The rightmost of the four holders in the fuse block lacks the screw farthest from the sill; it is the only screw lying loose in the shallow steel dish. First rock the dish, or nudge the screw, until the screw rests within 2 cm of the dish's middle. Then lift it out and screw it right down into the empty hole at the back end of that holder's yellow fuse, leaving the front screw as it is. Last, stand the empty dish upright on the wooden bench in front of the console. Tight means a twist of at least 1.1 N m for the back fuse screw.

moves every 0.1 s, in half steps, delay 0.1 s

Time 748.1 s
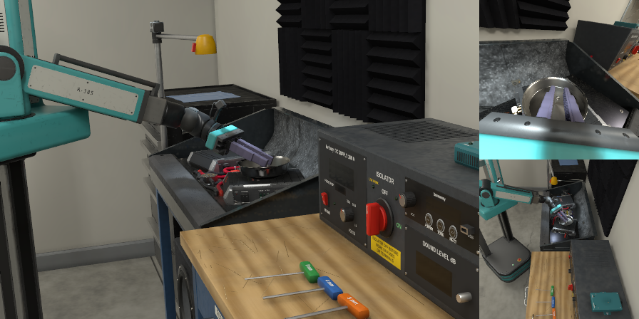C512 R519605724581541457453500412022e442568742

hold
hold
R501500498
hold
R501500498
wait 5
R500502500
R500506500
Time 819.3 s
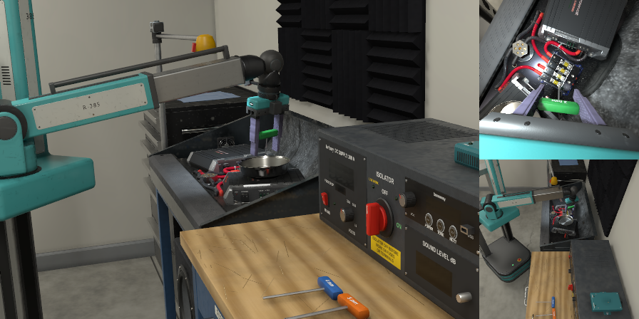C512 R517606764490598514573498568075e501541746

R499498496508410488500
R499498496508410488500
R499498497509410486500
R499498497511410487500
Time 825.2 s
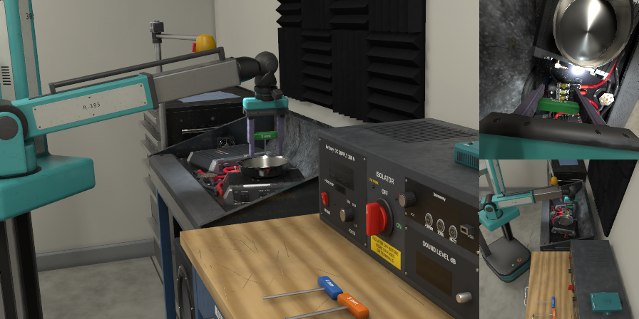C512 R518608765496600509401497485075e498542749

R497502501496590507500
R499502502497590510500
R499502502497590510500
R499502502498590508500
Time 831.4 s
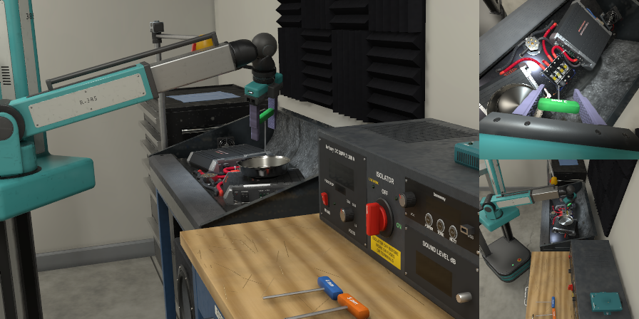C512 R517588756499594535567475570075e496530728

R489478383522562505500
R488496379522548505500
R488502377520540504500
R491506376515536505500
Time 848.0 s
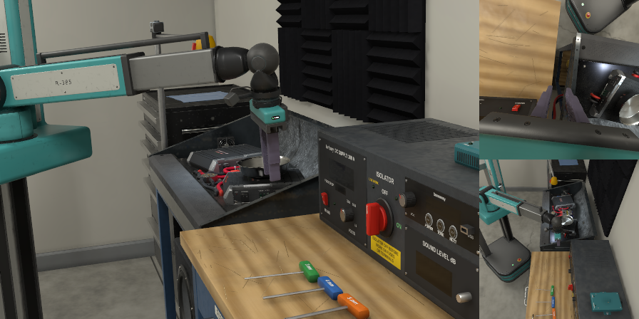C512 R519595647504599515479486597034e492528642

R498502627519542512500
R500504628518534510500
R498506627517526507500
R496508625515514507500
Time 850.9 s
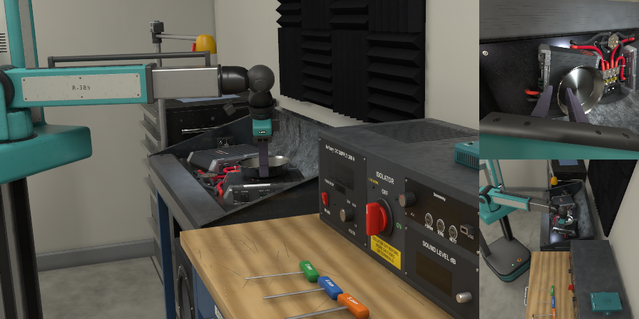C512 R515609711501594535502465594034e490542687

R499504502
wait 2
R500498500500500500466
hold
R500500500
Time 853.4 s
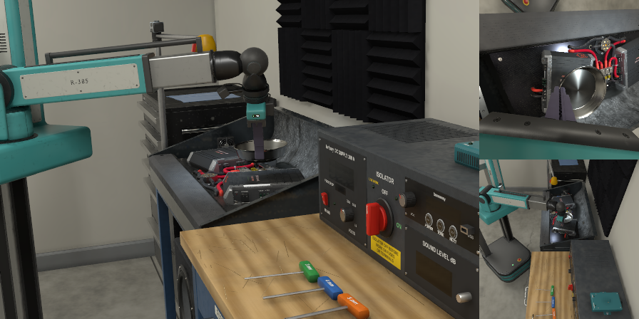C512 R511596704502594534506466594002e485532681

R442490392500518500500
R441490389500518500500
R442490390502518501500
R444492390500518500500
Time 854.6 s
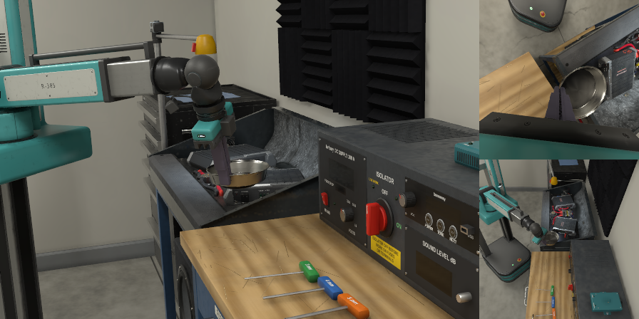C512 R493596631513594532536466587002e462532622

R518516378500508500500
R518514378500508500500
R518514378501508498500
R517516380501508498500
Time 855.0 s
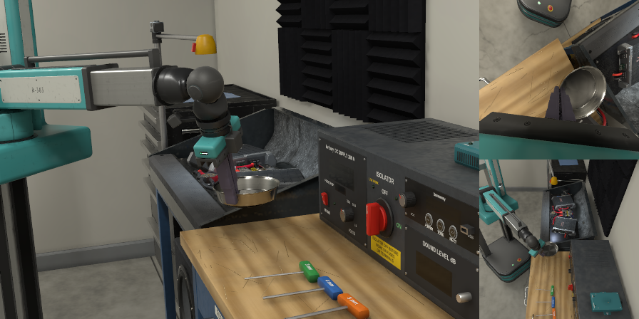C512 R497599605514594531541466584002e467535598

R513522397500508500500
R511530419
R507538452
R505544478499502497500
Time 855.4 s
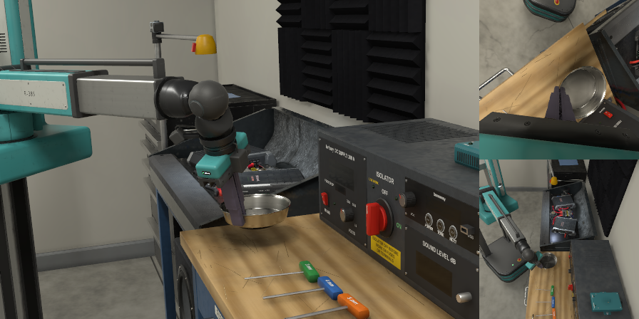C512 R500605583516594531545466582002e470539578

R501542496
R500532500
R499520502
R500510500
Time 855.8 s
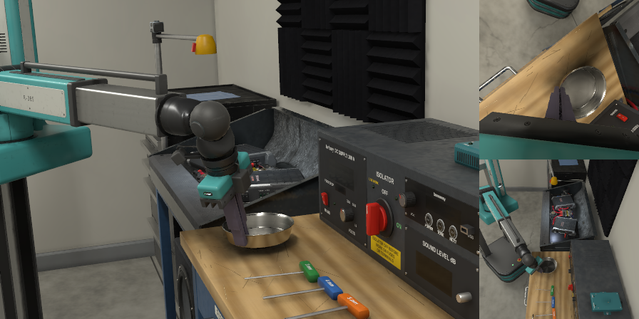C512 R501614580517594529546466582002e470547577

R500502500503500499500
hold
hold
R500504500500500500528
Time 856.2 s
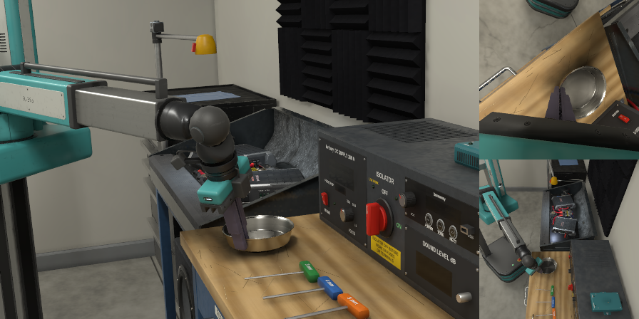C512 R501615580517594530546465582002e470548576

hold
hold
hold
hold
hold
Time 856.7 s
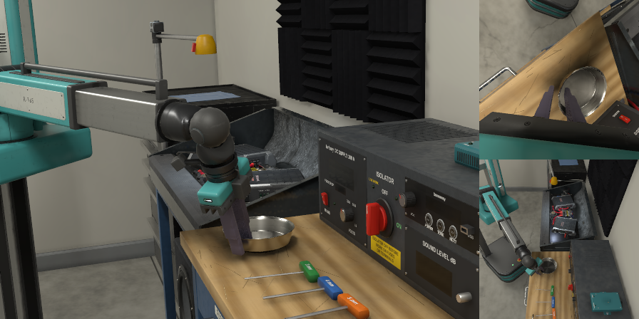C512 R501615580517594531546465582030e470549576

hold
hold
R499486497
R496474492
R493462489
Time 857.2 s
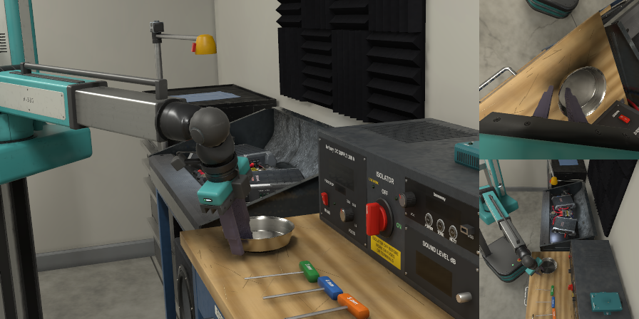C512 R500614580517594530546465582030e470548576

R490452484500500500540
R489438482500500500540
R488424477500500500540
R487416475500500500540
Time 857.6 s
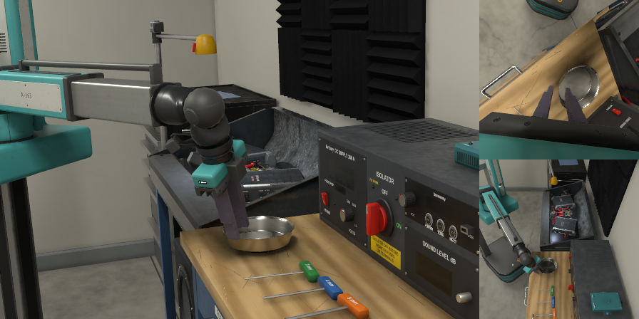C512 R499604577517594530546465582030e469539573

R485418474500500500540
R487436481500500500540
R493460489
R497482495
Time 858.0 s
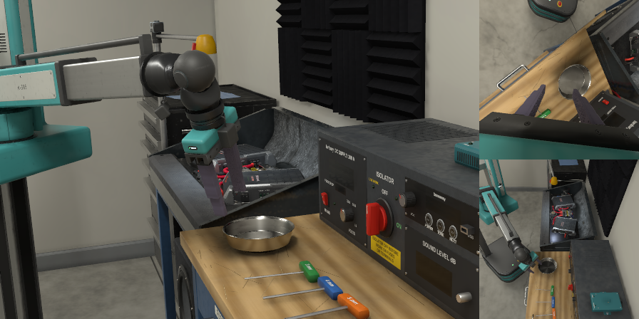C512 R496588572517594530546465582076e466524569

hold
hold
hold
hold
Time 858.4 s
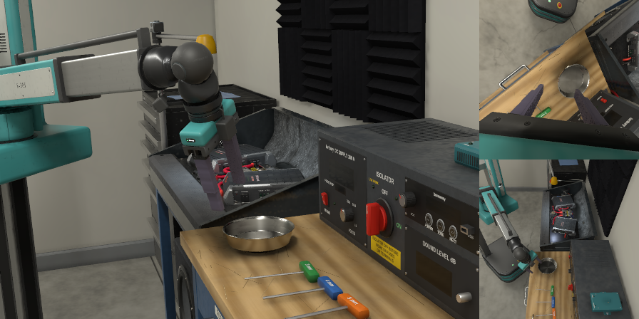C512 R495586571517594530546465582080e466522568

hold
hold
hold
hold
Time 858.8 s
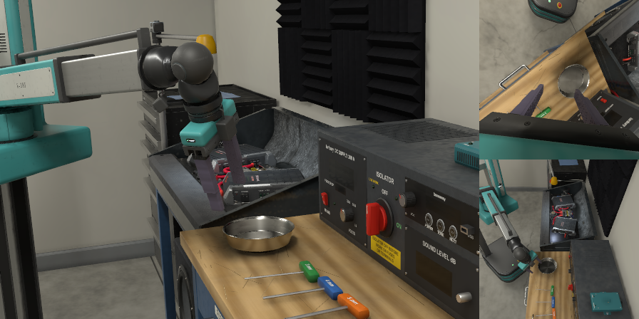C512 R495586571517594530546465582080e466523568

hold
hold
hold
hold
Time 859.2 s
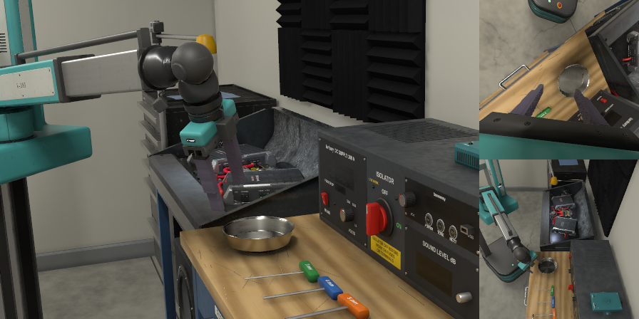C512 R495586571517594530546465582080e466523568

done
